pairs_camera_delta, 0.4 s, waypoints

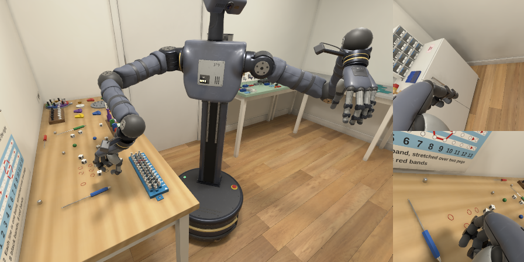R -310 150 680, -6 92 39, -94 -18 27, 12, tips 17 28 106, 17 66 107, 6 43 74, -10 40 66, -21 39 60. L 442 -58 587, -3 88 47, 25 -44 86, 96, tips 15 12 123, 21 -106 124, 4 -106 125, -13 -107 122, -28 -104 102. Base. Camera 530, 3 -88 -47

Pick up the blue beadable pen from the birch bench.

R: position x=-40 y=+47 z=-2 rotation rx=-3.9 ry=+19.5 rz=+15.8 grip=-1 thumb thumb_x=+0 thumb_y=+0 thumb_z=+0 index index_x=+0 index_y=+0 index_z=+0 middle middle_x=+0 middle_y=+0 middle_z=+0 ring ring_x=+0 ring_y=+0 ring_z=-1 little little_x=+1 little_y=+0 little_z=-1 | L: position x=+0 y=+0 z=+0 | base forward=+0 left=+0 turn_left=+0.0
